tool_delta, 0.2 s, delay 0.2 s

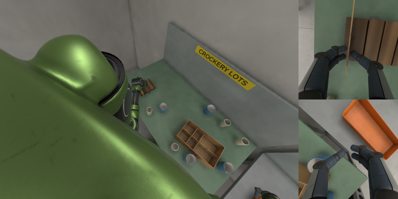R 593 738 -224, 27 95 -17, -15 -13 -98, 13, tips 0 -16 146, 12 14 146, -12 15 146. L -87 840 576, -24 95 21, 82 8 57, 9, tips 0 14 145, 12 -12 147, -12 -12 146. Base. Camera 921, 0 88 48, 100 0 0

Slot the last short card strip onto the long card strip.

R500500500500500500499t500500500i500500500m500500500 L500500500500500500491t500493500i500506500m500507500 B500500500
